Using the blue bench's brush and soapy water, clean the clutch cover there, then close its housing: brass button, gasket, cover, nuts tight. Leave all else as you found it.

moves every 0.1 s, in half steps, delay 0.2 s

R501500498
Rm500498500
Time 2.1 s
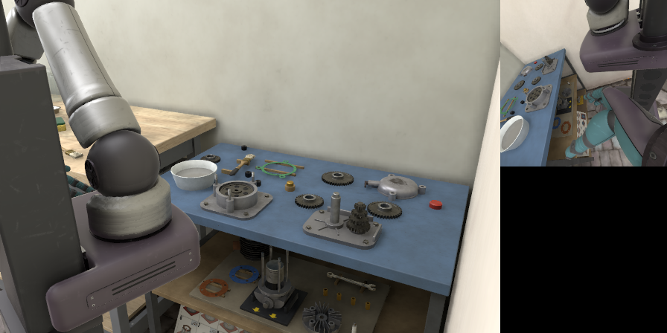C522 R400599479549557566568522430096t515488623i521606624m504606625r487607622l472604602e411500457

Ri498500500m500481499r500489501l500498501
R503498499i496500500m500456485r500458494l502476507
Ri495500500m502444462r502436467l506446496
Ri496500500m502457456r503447447l507438468
Rm502480467r502475452l504460454
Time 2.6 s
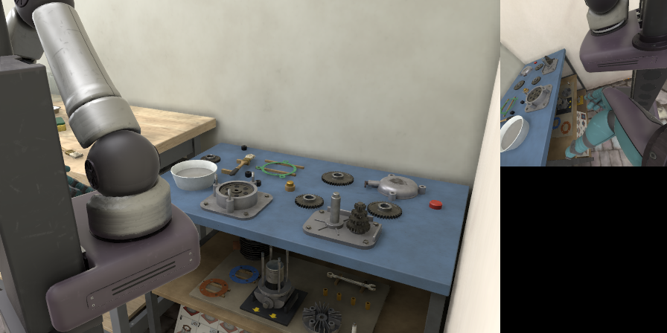C522 R400599479549557565568522430087t515488623i518605624m504575619r487580621l473591608e411500457

Rl502486464
Rm500498493r500500493l501500485
Rm500500495r500500498l501500497
R501498498l501500498
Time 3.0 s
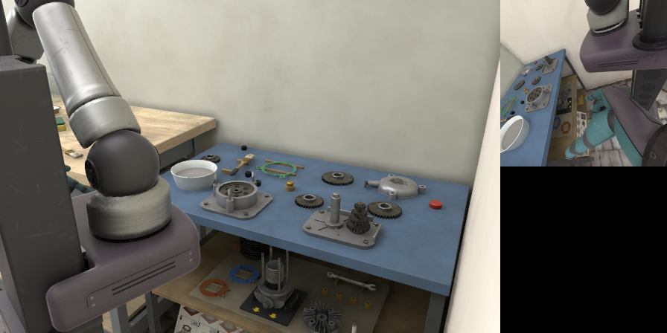C522 R400599479549557565568522430072t515488623i515605624m506543578r490540568l478538565e411500457

R501490498r500500499e499492502
R501480498l500500498e499482502
R501468498l500500498e499470502
R503458499e499460502
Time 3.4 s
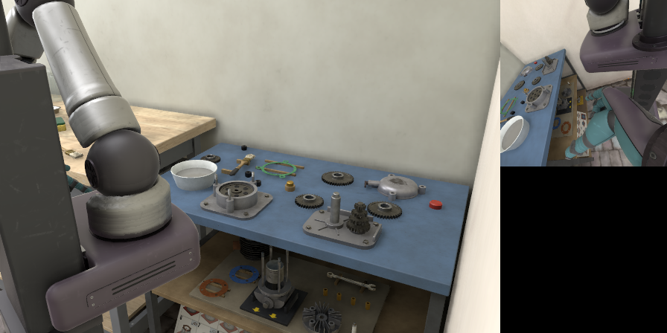C522 R400598479549557565568522430072t515488623i515605624m506544574r490540567l479538562e411499457

R503448499e500450500
R503438499l500501499e504444498
R501438498e504444498
R501442498e501448498
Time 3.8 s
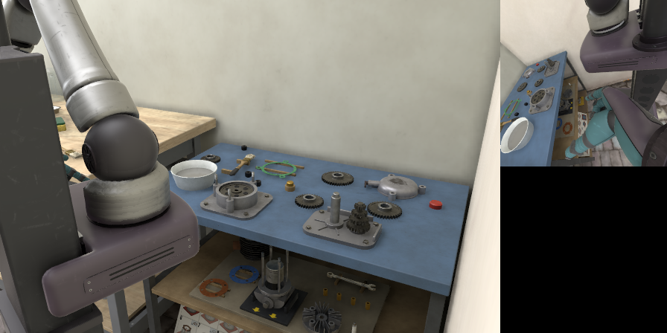C522 R400590479549557566568522430072t515488623i515605624m506544574r490540566l479538561e411493457

R501446498e499450502
R503448499e499450502
R503446499e499450502
R503450499e497450501
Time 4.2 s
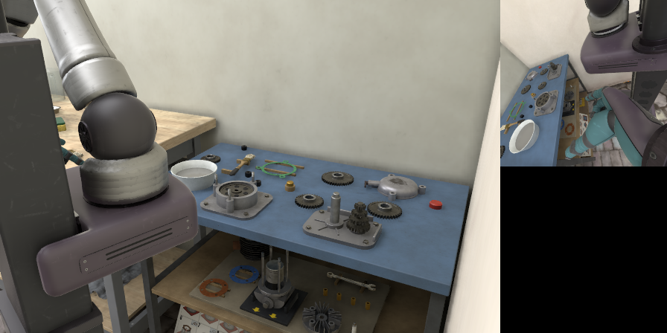C522 R400580479549558565568522430072t515488623i515605624m506544574r490540566l478539560e412483456

R501448498e497450501
R501448498e497450501
R501446498e499450502
R503448499e499450502
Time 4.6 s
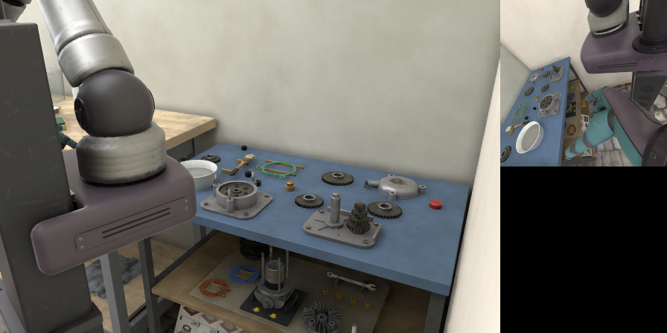C522 R400571479549558565568522430072t515488623i515605624m506544574r490540566l478539560e412474456

R503446499e499450502
R503448499e499450502
R501446498e499450502
R501450498e499450502
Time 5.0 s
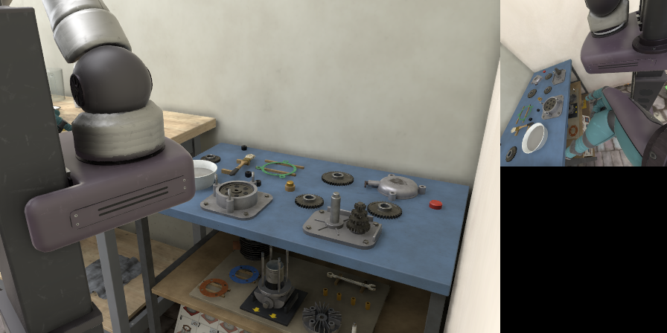C522 R400562479549557565568522430072t515488623i515605624m506544574r490540566l478539560e412465456

R501448498e499450502
R503448499e499450502
R503448499e499450502
R504448498e499450502
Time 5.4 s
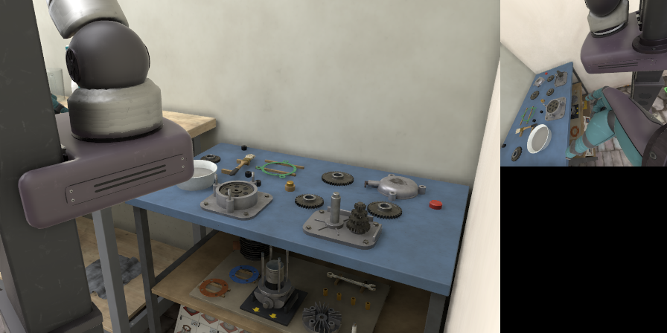C522 R400553479549558565568522430072t515488623i515605624m506544574r490540566l478539560e412457456

R502448497e499450502
R501448498e499450502
R501448498e499450502
R503450499e497450501
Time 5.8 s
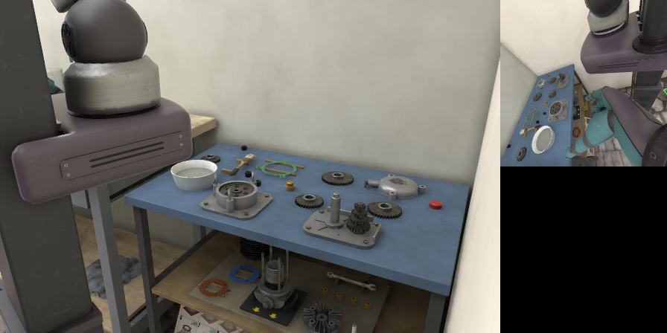C522 R400545479549557565568522430072t515488623i515605624m506544574r490540566l478539560e412448456

R503454499e495452504
R503462499e492458504
R501474498e494472506
R501486498
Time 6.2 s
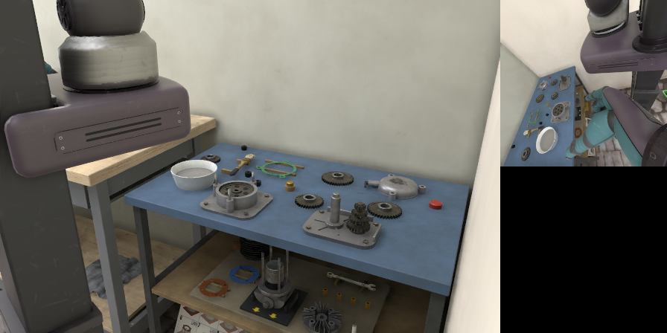C522 R400536479549557565568522430072t515488623i515605624m506544574r490540566l478539560e412439456

hold
hold
hold
B502506500
B505517500
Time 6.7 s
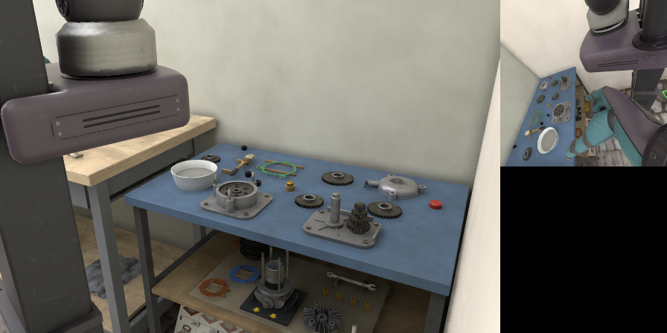C522 R400534479549557565568522430072t515488623i515605624m506544574r490540566l478539560e411435457

B509530500
B513541500
B515549500
B516553500
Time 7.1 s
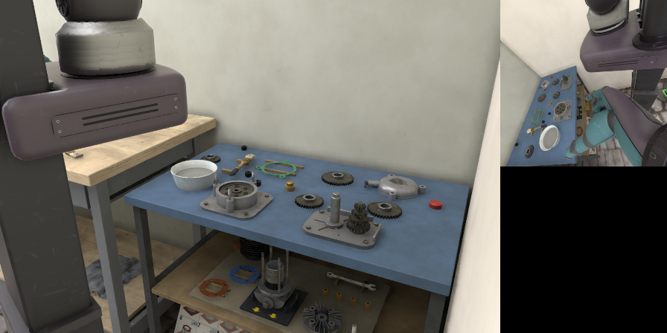C522 R397534484549557566568522430072t515488623i515605624m506544574r490540566l478539560e408435463

B516553500
B515549500
B513542500
B510532500
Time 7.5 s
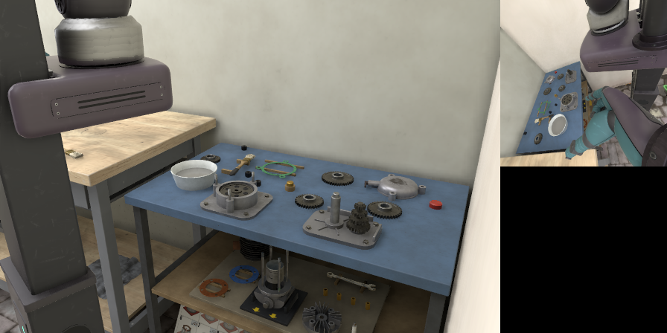C522 R387534506549558565568522430072t515488623i515605624m506544574r490540566l478539560e399435484

B506519500
hold
hold
hold
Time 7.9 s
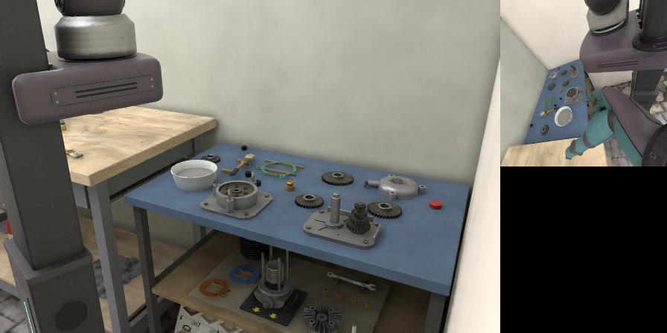C522 R381534521549558565568522430072t515488623i515605624m506544574r490540566l478539560e393435497

hold
hold
hold
hold
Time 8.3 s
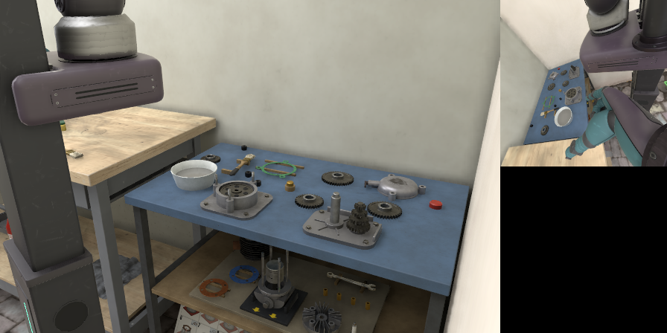C522 R382534519549557566568522430072t515488623i515605624m506544574r490540566l478539560e393435497

hold
hold
R503500499
R503502502502502501500
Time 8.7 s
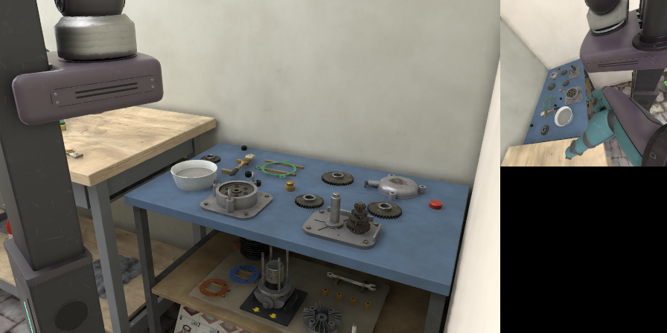C522 R382534520549557565568522430072t515488623i515605624m506544574r490540566l478539560e393435497

R504502505506506502500
R507504507511510502500
R508506510514514505500
R510510514518518505500e500510514
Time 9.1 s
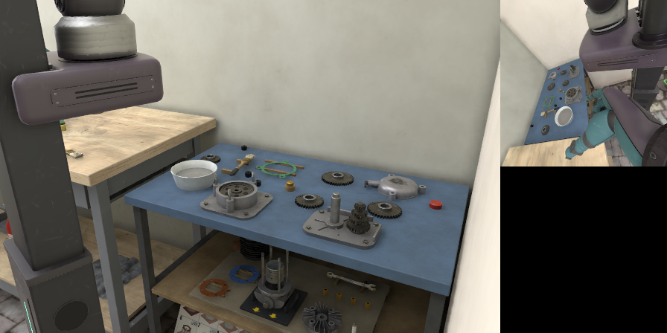C522 R382534520550557566566524429072t515488623i515605624m506544574r490540566l478539560e393435497

R511512519523524506500e502514518
R516516523529528507500e503516521
R518520527532532510500e503516521
R521522529535536509500e503516524
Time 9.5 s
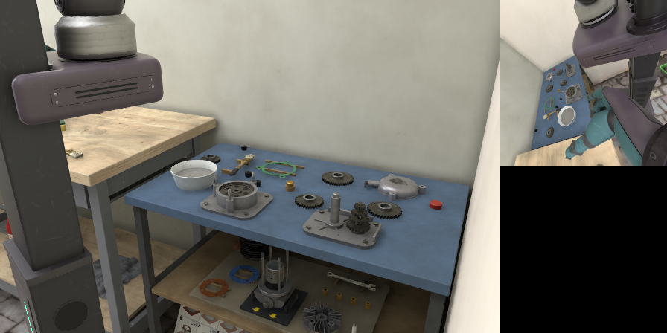C522 R384536523556551565557534425072t515488623i515605624m506544574r490540566l478539560e393437499

R524524533539540510500e504518527
R525528534542546509500e505522528
R529530536547550510500e507524529
R531534536551554510500e509526530
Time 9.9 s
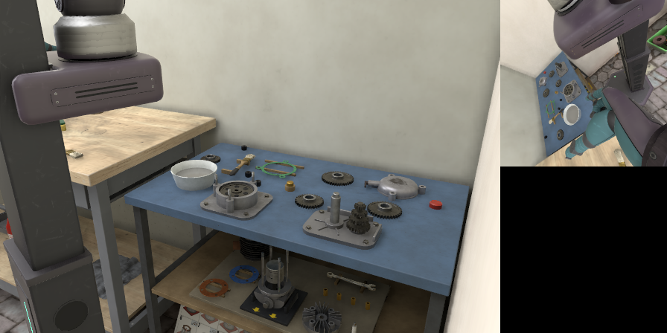C522 R387540528568540562538552424072t515488623i515605624m506544574r490540566l478539560e394439503

R535538538555556508500e509526533
R538542540558560508500e511528534
R541546542559564506500e511530537
R543548544562566505500e514532536
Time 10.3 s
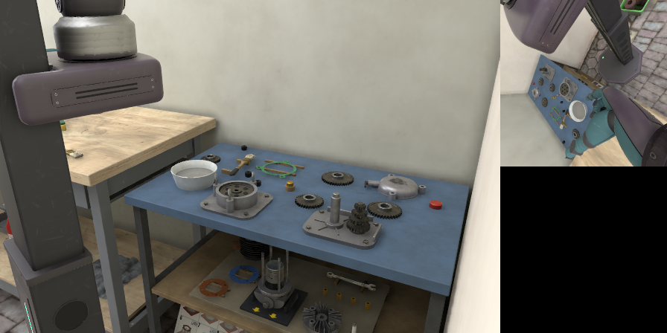C522 R393545534584527547512576436072t515488623i515605624m506544574r490540566l478539560e395443508

R546552543564570505500e517532536
R547556544567572504500e519534537
R552558545570574504500e523534537
R555562547571576502500e525536538
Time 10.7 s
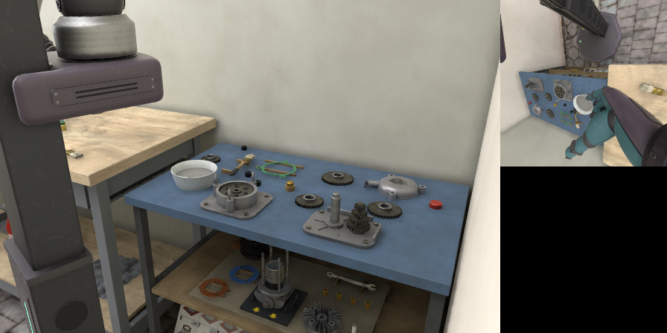C522 R400552540596517522492592462072t515488623i515605624m506544574r490540566l478539560e398449514

R557566548571578502500e528538538
R559568552572580500500e529540536
R561570553574582502500e527542535
R565570554575582500500e533540534
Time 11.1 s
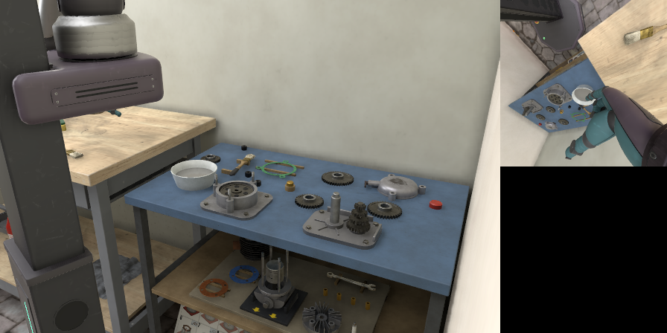C522 R409563547597517484484598509072t515488623i515605624m506544574r490540566l478539560e402455520

R567570555574582497500e535542533
R571572555574582497500e535546533
R576570559574582497500e536546532
R578568560574582497500e536544529
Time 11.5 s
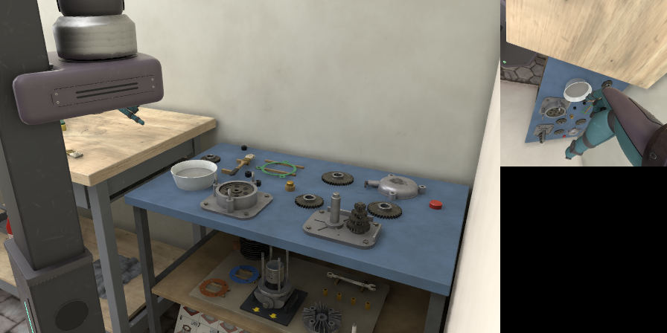C522 R419576555581531450501584554072t515488623i515605624m506544574r490540566l478539560e407462526

R582566560573580496500e539546529
R586564558571580495500e538548526
R590560556571578495500e540546522
R591556554570576497500e540544520
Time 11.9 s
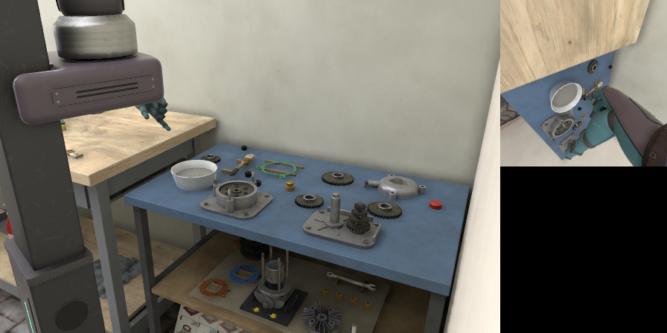C522 R433590566549558435541551576072t515488623i515605624m506544574r490540566l478539560e414469532

R592550553570572497500e538542519
R593546548567570497500e539542517
R594542547564568498500e538544516
R593540541562566498500e540542512
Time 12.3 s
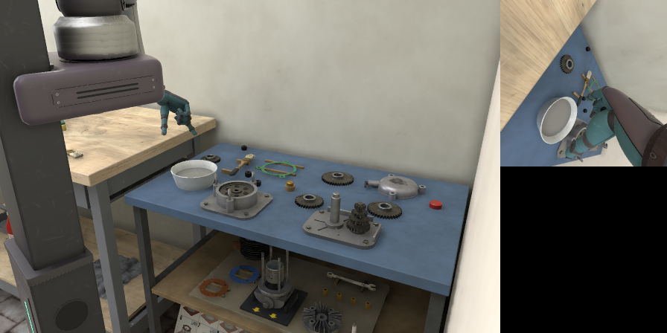C522 R448601576524581447574520564072t515488623i515605624m506544574r490540566l478539560e421477535

R594534537560562497500e537540510
R591530533557558498500e538538509
R589526526554556498500e534536506
R584522523552552499500e534536506
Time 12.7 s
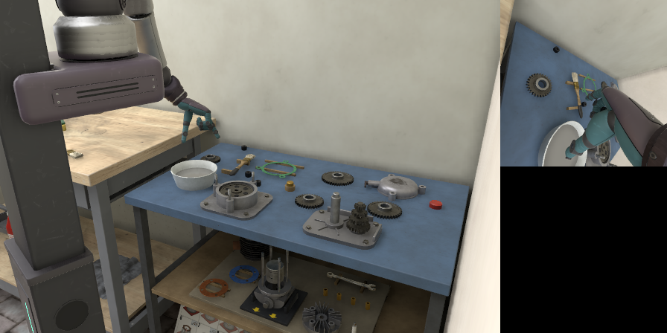C522 R463609585510596473594500535072t515488623i515605624m506544574r490540566l478539560e428483537

R581520519547550498500e529534503
R574516516544546499500e529532503
R571514512542542499500e528530502
R564512509539536500500e523526501
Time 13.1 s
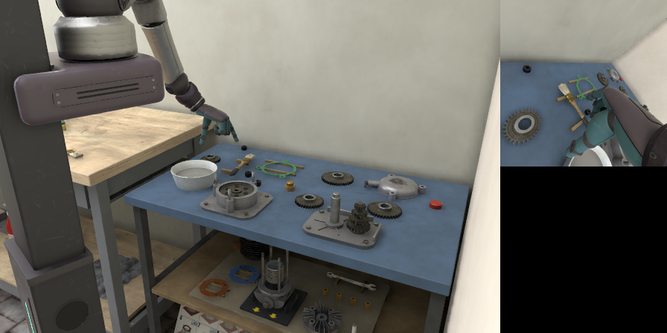C522 R478613590507600500600493503072t515488623i515605624m506544574r490540566l478539560e434489538

R560512504534532499500e522526500
R553508504532530500500e517522500
R545508501526526501500e520520499
R540502501523522501500
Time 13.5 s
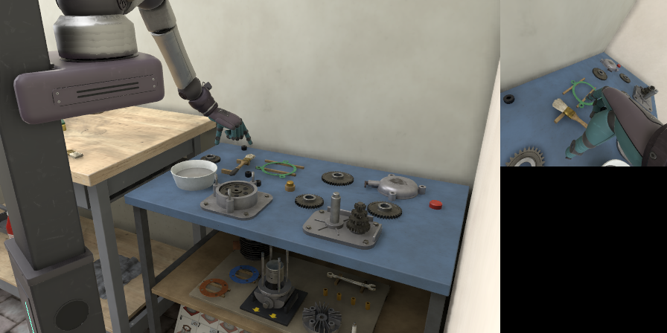C522 R489616593509597520598495480072t515488623i515605624m506544574r490540566l478539560e438494539

R533504498519518501500
R526504498514514500500
R517502500510510500500
R511500498507506500500
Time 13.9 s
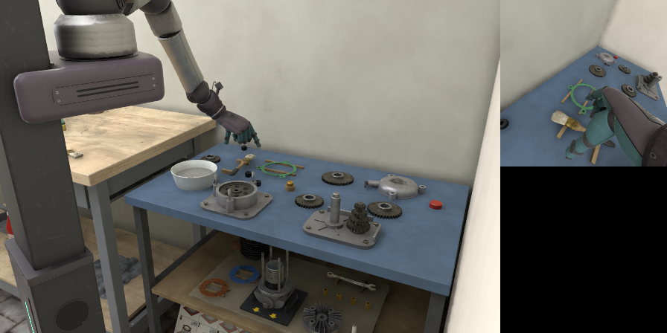C522 R496617594512594532594499467072t515488623i515605624m506544574r490540566l478539560e441496538

hold
hold
hold
hold
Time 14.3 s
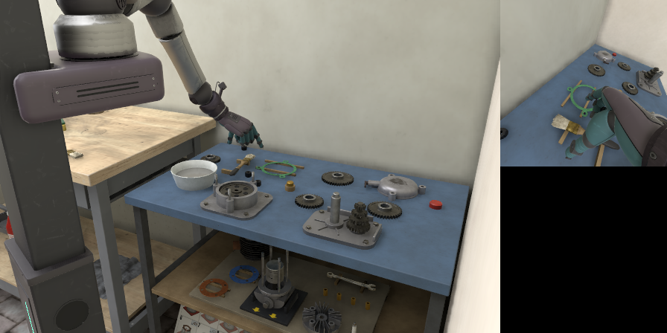C522 R498617594514593535593500463072t515488623i515605624m506544574r490540566l478539560e442498538

hold
hold
R499496494
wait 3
R501506498t500504501i500492501
R500514500t500512501i500483499
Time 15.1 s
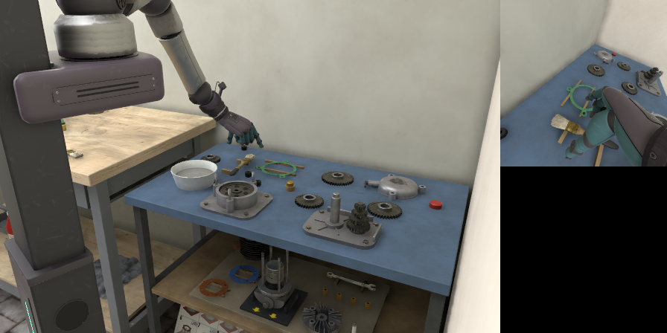C522 R498617594514593535593500463072t515488623i515605624m506544574r490540566l478539560e441497538

R500520500t500511501i500484497
R500524500t500512499i500486489
R500524500t500510494i501487484
R500524500t500512487i501489487
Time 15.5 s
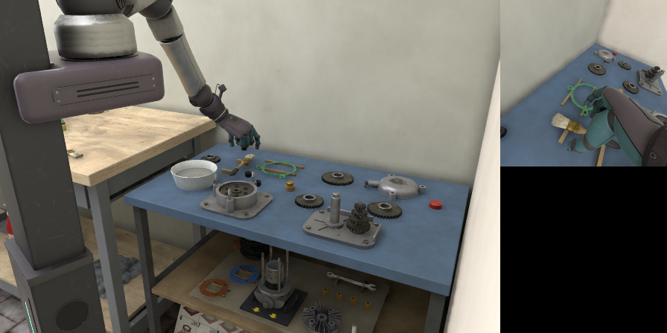C522 R498619594514593535593500463053t515499624i516588622m506544574r490540566l478539560e442499538

R500522500t500512484i500495493
R499522502t501511487i500498498
R499524502t499501499i500497499
R500524500t499502503i501493498m500500498r500501498l501500498
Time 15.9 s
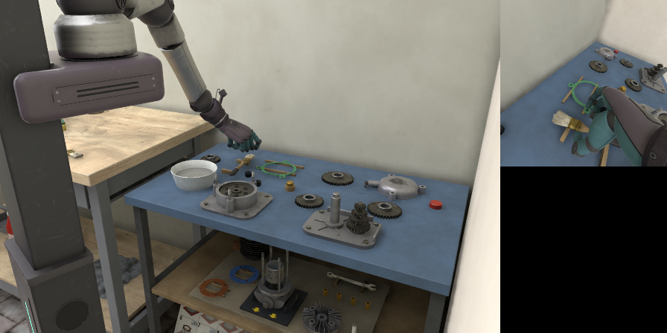C522 R498624595514593535593500463031t516514611i516576608m506544574r490540566l478539560e442504538

R500524500t500502499i500499500m501500500r500500499l501500500
R500524500i500498500m500500499r500500499l500500499
R500526500t501501496i500502501m500500501r500500501l500500501
R500528500t501501498
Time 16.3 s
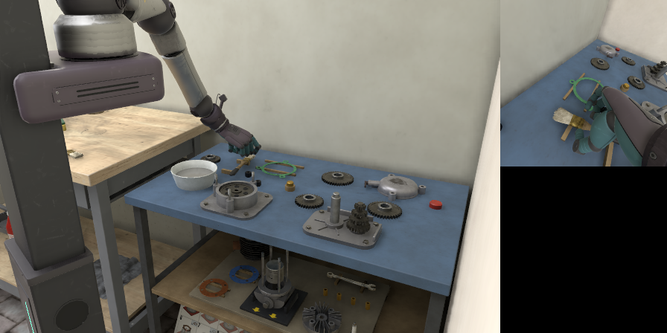C522 R498628595514593535593500463025t516518610i517572607m506544573r490540565l479539559e443509537

R501528498t501502499
R499528497
R499524497t500501500
R499516497
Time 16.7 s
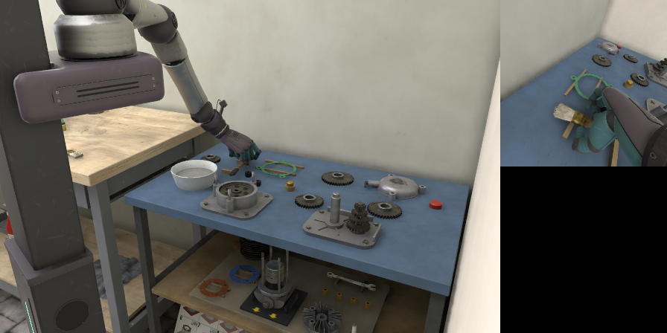C522 R498633596514593535593500463024t517520606i517573607m506544574r490540566l479539560e444515536

hold
R501502498
hold
hold
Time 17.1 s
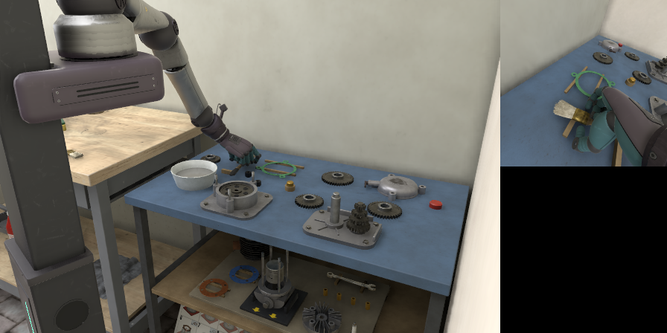C522 R498636596514593535593500463023t517520607i517573607m506544574r490540566l479539560e444519535

hold
Rt500505500i500495500
hold
Ri500495500
Rt500503500i500495500
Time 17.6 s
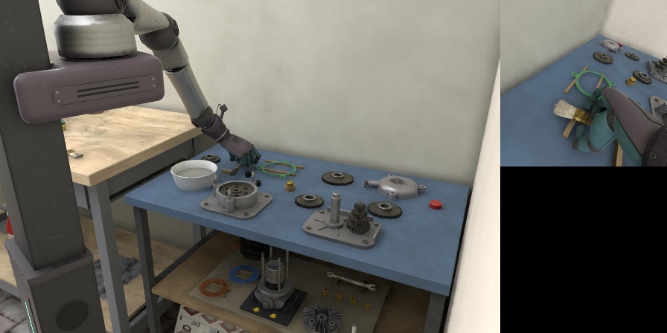C522 R498636596514593535593500463022t517521607i517572607m506544574r490540566l479539560e445519535

Ri500495500
Ri501495500
Ri500499500
Rt500502499i500497499m500500499r500500499l500500499
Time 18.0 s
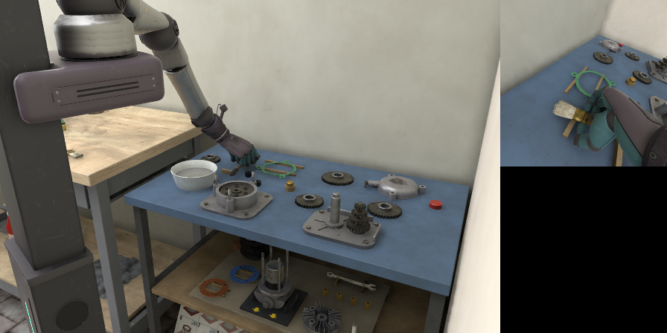C522 R498636596514593535593500463014t517526607i517566608m506544574r490540566l479539560e445519535

Rt501506497i501494497m500500497r500500497l500500497
Rt501508497i502492496l501500497
R499496497m500500497r500500497
R499486497t501509497i502490496m500500497r500500497l501501498e505486503
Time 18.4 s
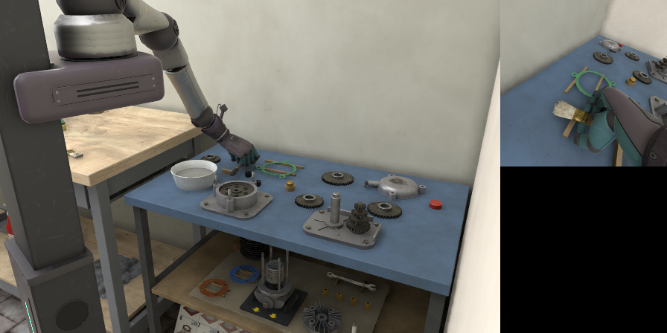C522 R498636596514593535593500463012t517527606i518564607m506544572r490540564l478539558e445519535

R499472497m500500497l501500498
R499452497m500500497r500500497l500500498
R499436497m500500497r500500497l500500498
R499424497
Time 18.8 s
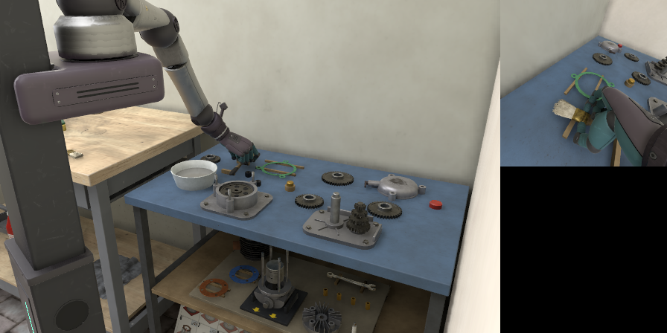C522 R498634596514593535593500463011t518528607i519563607m506544568r490540561l479540555e445517536

R499422497m500500497r500501497l500501498
R499434497
R499448497
R499466497m500501498r500501499l500501498
